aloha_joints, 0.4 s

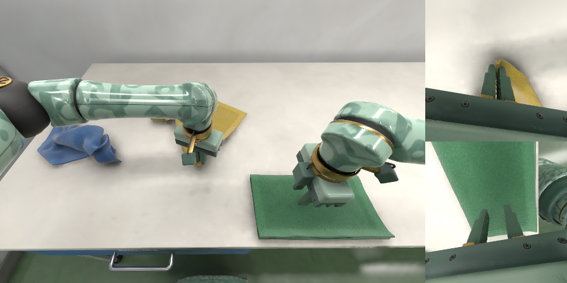R joints 84 57 -80 142 -138 116 135, 339 -204 875, -1 0 -100, -100 -1 1, 26. L joints 95 19 -96 101 112 -99 91, 460 33 833, 1 -1 -100, 39 92 0, 4. Torso joints 244. Base. Head 0 52. Camera 182 0 1271, 62 0 -79, 0 -100 0
[1.652, 0.328, -1.677, 1.767, 1.949, -1.735, 1.591, 0.04, 1.461, 0.990, -1.394, 2.476, -2.417, 2.025, 2.354, 0.24, 0.244, 0.000, 0.000, 0.000, -0.001, 0.908]

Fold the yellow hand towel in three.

[1.674, 0.372, -1.725, 1.989, 1.924, -1.717, 1.751, 0.00, 1.461, 0.989, -1.395, 2.477, -2.418, 2.026, 2.354, 0.25, 0.244, 0.000, 0.000, 0.000, -0.003, 0.908]
